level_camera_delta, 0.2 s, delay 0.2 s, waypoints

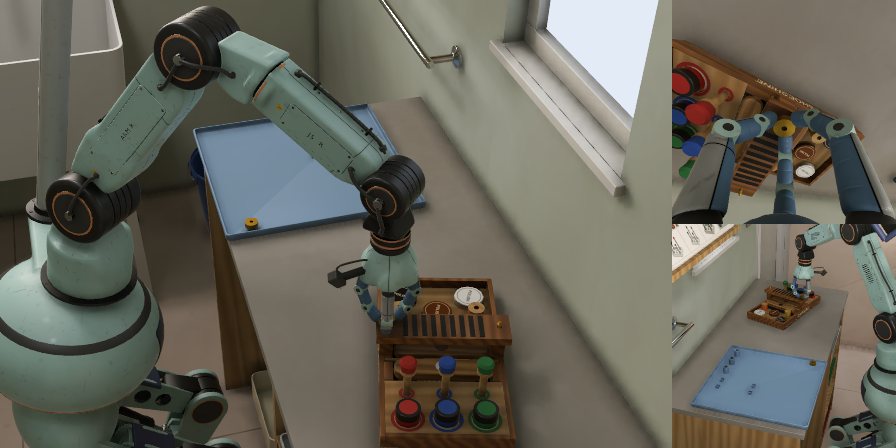R 80 1084 1155, 0 100 0, 6 0 100, 20, tips 0 -18 147, 16 8 146, -15 11 146. Base. Camera 1189, 0 61 79, 100 0 0

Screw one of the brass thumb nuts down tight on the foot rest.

R500500501500596500486t500510496i489496495m510490495 B500500500
